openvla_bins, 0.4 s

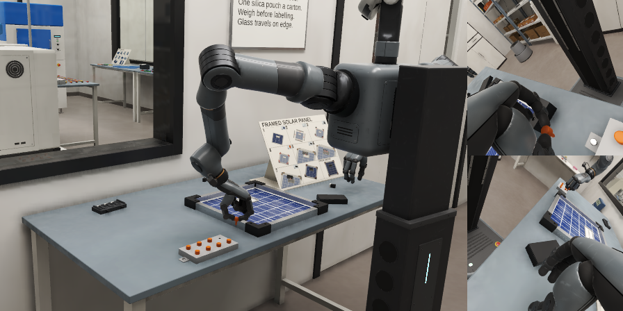R 486 90 1970, -4 97 24, -77 13 -62, 39, tips 17 19 124, 26 75 125, 6 74 125, -13 40 66. L 11 201 1529, -4 97 25, -97 2 -26, 2, tips 17 -31 107, 25 -55 109, 6 -45 64, -13 -42 57. Base. Camera 620, 4 -97 -24

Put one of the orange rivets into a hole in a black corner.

128 128 128 128 128 128 104 128 128 128 128 128 128 128 128 128 128 128 128 159 122 160 129 88 117 0 128 128 128 128 128 128 128 128 128 128 128 128 128 128 128
